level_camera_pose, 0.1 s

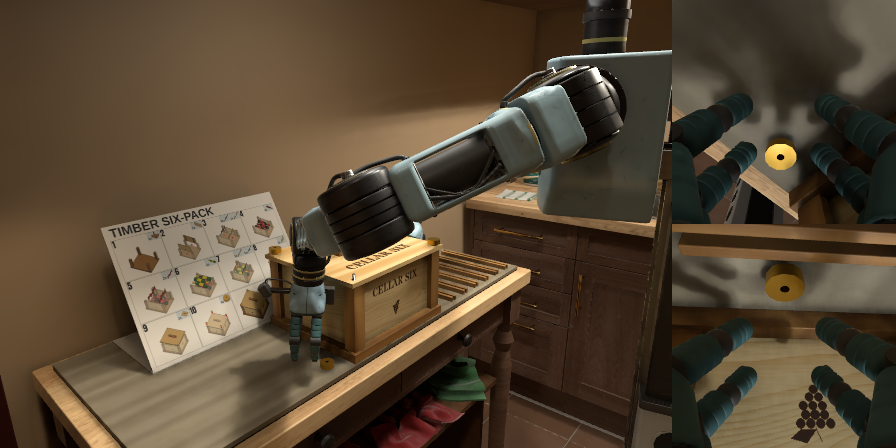R 136 460 1188, -36 83 -43, 77 0 -64, 38, tips 19 -27 131, 19 27 131, -19 27 131, -19 -27 131. L -73 475 835, -9 100 0, 0 0 100, 37, tips 19 27 131, 19 -27 131, -19 -27 131, -19 27 131. Base. Camera 533, -1 27 96, 100 3 0
R534615547464583457577500436038t500500500i500500500m500500500r500500500 L482619459491600500500500600037t500500500i500500500m500500500r500500500 B500500500

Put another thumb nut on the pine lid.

R534619547464583457577500436038 L482619459491600500500500600038
